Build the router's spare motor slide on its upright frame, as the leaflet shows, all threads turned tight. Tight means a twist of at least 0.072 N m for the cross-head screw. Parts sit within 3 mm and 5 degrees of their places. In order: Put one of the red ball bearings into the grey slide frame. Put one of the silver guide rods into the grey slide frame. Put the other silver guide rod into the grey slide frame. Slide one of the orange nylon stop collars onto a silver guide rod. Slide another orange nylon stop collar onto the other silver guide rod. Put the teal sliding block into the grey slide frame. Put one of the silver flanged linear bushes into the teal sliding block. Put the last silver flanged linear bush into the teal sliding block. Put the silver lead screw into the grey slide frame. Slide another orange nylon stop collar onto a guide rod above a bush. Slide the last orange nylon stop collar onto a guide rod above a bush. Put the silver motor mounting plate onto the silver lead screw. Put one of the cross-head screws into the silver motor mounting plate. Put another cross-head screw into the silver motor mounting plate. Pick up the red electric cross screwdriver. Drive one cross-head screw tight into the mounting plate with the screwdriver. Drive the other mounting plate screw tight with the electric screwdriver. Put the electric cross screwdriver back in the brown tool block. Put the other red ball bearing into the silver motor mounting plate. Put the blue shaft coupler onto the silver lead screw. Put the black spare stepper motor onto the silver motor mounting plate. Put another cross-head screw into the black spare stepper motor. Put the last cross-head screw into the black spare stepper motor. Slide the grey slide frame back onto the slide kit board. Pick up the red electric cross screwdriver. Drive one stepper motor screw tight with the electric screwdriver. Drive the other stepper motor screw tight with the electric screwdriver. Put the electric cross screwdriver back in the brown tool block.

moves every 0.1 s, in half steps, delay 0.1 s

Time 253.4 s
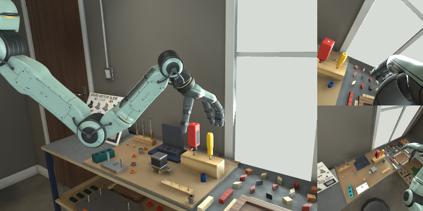C515 R532580478500600500586500552115t519487648i527625649m505626650r484626645e442576468

hold
B502500505
B507500517
B512500532
R503502508 B516501542
R502502509 B517501546
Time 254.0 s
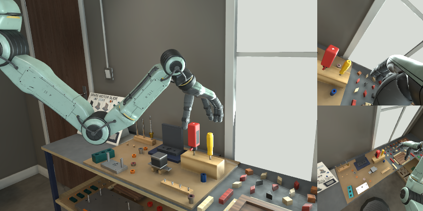C515 R534580496500600500581500559115t519487648i527625649m505626650r484626645e445576478

B516501541
B512500530
R498498494 B506500514
R498498491
hold
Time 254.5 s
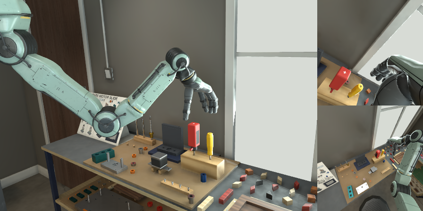C515 R535580516500600500575500566115t519487648i527625649m505626650r484626645e448576490

hold
hold
hold
hold
hold
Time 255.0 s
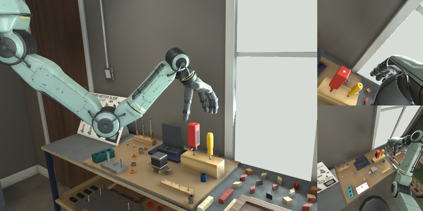C515 R535580515500600500575500566115t519487648i527625649m505626650r484626645e448576489

hold
Rt513508503i501506498m500502500
Rt551538499i502517492m500512498r499507498
Rt570574480i505533480m500537489r498514495
Rt551598455i506541469m501549477r496534483
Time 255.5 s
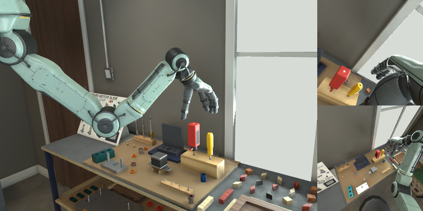C515 R535580515500600500575500566098t573525645i530641642m505644647r483634643e448576489

Rt499598445i505527478m501533482r496531482
Rt476564461i502513487m500515489r496526480
Rt482524487i501505495m500508492r498509492
Rt493502501i498499501m500501498r499502498
Rt497487511i491467523m499468519r501479515
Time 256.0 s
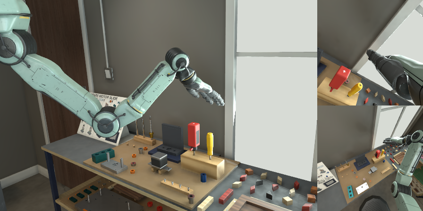C515 R535580515500600500575500566034t575620591i534667622m506681625r478669622e448576489

Rt488471515i489425532m499404517r504427521
Rt475457510i493409520m502383471r507391485
Rt462449495i498433503m503418446r507412444
Rt471463491r504460442
Rt483479495
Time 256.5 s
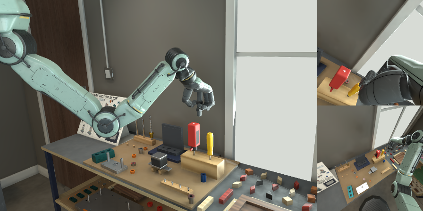C515 R535580515500600500575500566000t541567602i522567652m507554601r486550597e448576489

Rt491494497m501499493r500500491
Rt496498498i500496499r500500497
R506504511497500500500t498498498i500496499
R514508522492498499500i501496499m500500499
R525514536488498497500i501497499
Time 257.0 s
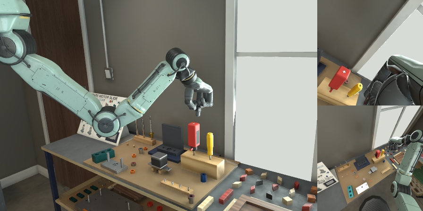C515 R536581517500600497575502566000t528553597i523560650m508552590r487548580e449575491

R534518547485496496500
R528516544486496498500i500499500
R520512530490498497500
R511506514
R504500505499500498500t499500500
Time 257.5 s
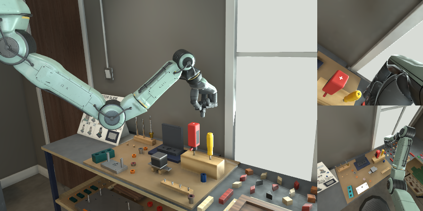C515 R543585526502599487573507568000t528553597i523557649m508552590r487548580e452572498

hold
hold
hold
hold
R499498498e503506500
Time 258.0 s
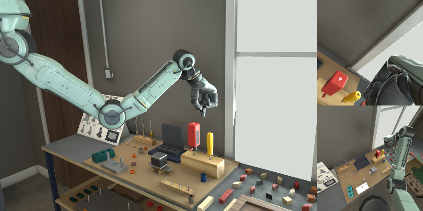C515 R543584526502599487573507568000t527552597i523557649m508552590r487548580e452572499

Re506510501
Re508512501
Re508512501
Re511514502
Re514516502
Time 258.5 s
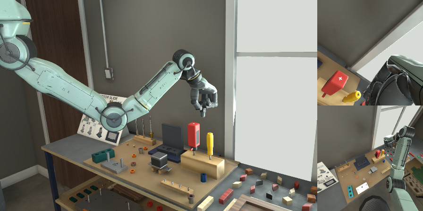C515 R543584526502599487573507568000t527552597i523557649m508552590r487548580e453574499

R500498500e515518504
Re515518504
Re515518504
Re515518504
Re515518504
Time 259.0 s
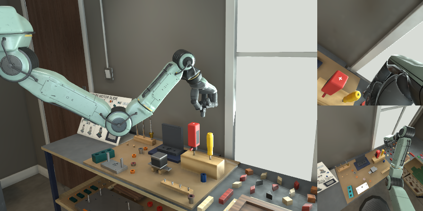C515 R543584526502599487573507568000t527552597i523557649m508552590r487548580e457579499

Re515518504
Re515518504
Re515516504
Re512514503
R500500500e510510503
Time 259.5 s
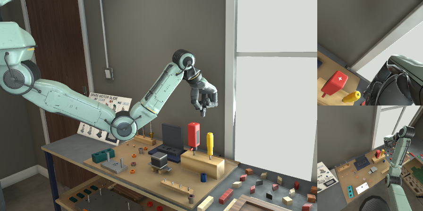C515 R543584526502599487573507568000t527552597i523557649m508552590r487548580e462584500

Re507508502
R500502500
Re503506500
hold
hold
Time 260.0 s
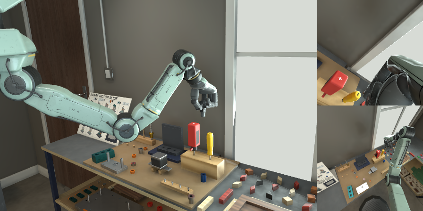C515 R543585526502599487573507568000t527552597i523557649m508552590r487548580e463586500

hold
R498500501
hold
R502504503499500498500
R520522530488496497500
R540546560476494495500
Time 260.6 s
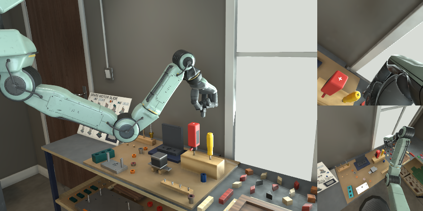C515 R544585527503599486573508568000t527552597i523557649m508552590r487548580e463586500

R544564572472492493500
R541576567472490493500
R536584558471490492500
R534586552473488491500
R530590550473488491500
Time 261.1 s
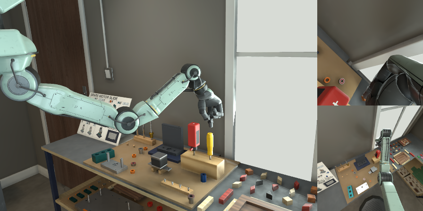C515 R556607544510591459567524570000t527552597i523557649m508552590r487548580e461583518

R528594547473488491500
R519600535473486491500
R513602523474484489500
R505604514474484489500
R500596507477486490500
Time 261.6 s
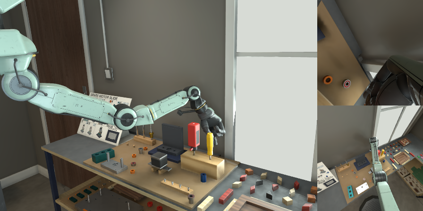C515 R561634552522576439561538570000t527552597i523557649m508552590r487548580e457584526

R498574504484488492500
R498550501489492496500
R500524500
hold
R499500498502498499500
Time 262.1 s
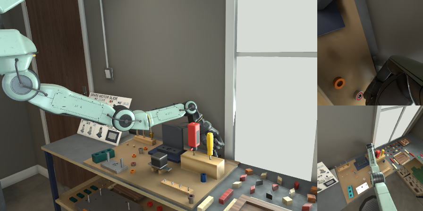C515 R561645552528569434558543569000t527552597i523557649m508552590r487548580e455585528

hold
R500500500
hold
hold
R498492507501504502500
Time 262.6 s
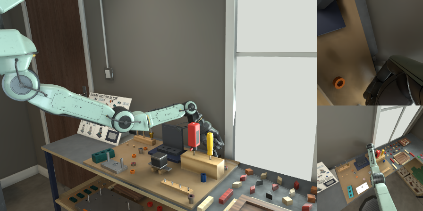C515 R561645552529570434558542570000t527552597i523557649m508552590r487548580e455586528

R493480518504510502500
R487466530510518503500
R478456537515526506500
R464456532518528507500
R453464524518530504500
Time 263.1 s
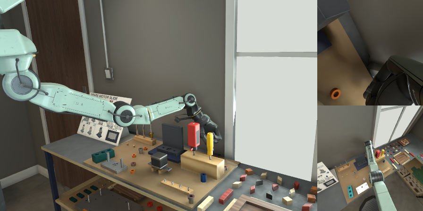C515 R557637559516576437567538564000t527552597i523557649m508552590r487548580e456581531

R446476511516528505500
R448482502514524505500
R459492499510518503500
R472496499505510504500
R486498498502506503500
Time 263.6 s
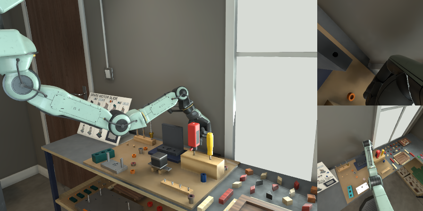C515 R544632561502584446579532553000t527552597i523557649m508552590r487548580e450591530

hold
R500500500
hold
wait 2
Rt500501502i499504501
Rt499499518i497521505
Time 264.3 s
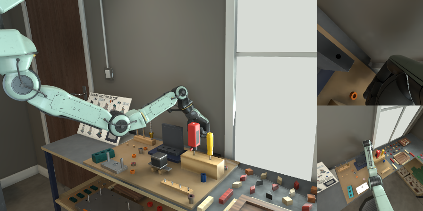C515 R542632561500585447579533552000t527552597i523557649m508552590r487548580e450591530

Rt496481543i496538505
Rt493447548i497557500
Rt494441529
Rt497457506i500530494
Rt499481497
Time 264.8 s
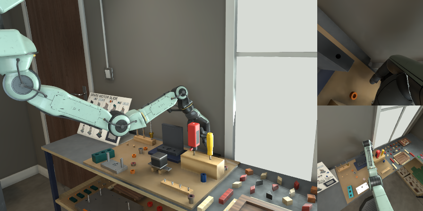C515 R543632561500585447579533552056t520506650i519611652m508552590r487548580e450591530

hold
hold
Ri500506498
hold
hold
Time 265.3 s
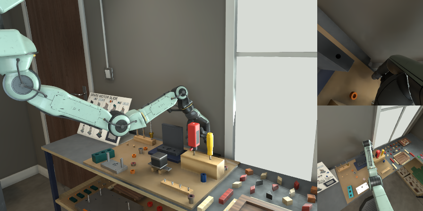C515 R543632561500585447579533552079t519488647i520620650m508552590r487548580e450591530

R466494498507512500500t500508501i500499500
R434486495516524501500t500511502i500495501
R418484495520528500500t500513501i500493500
R417484493521530501500t500511501i500494499
R416488491520532503500t500511500
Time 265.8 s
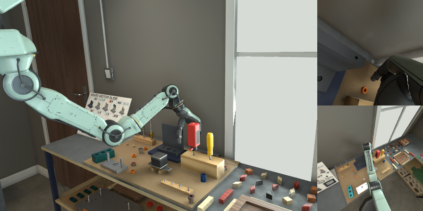C515 R526629561492592461588525539060t519502649i520611651m508552590r487548580e440604527

R417490493518532501500t500509499i499495499
R415496494520530500500t500510493i499493500
R412502494520530500500t501511485i500490495
R412512494519530498500t502509484i501490490
R414520493520530497500t502505488i502491485
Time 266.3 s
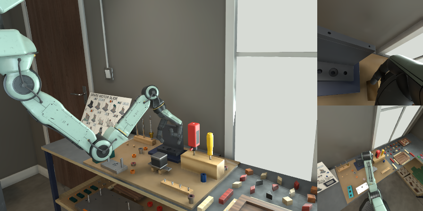C515 R504628560486597481597517519037t520519638i519599647m508552590r487548580e428616522

R412526494520530497500t501506494i502492486
R412530494521530494500t501507497i502491491
R411532492520530493500t500503498i499500502m500500499
R408532492518528491500t501506498i500497504m500500497r500500497
R410532493518528491500t500497500i501499498m500501500r500500499
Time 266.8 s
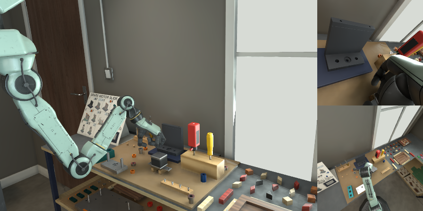C515 R480636559491599505599509494024t522527628i521589634m508552589r487548580e406629512

R412534494520528490500t500500501i501499495m500500501r500500501
R425542494519526488500t500500501
R442548496516524488500i500498499r500500501
R466544498511520492500t500503499i500494499m500500499r500500499
R487534500506512495500t500500499i500499500m499500500r500500499
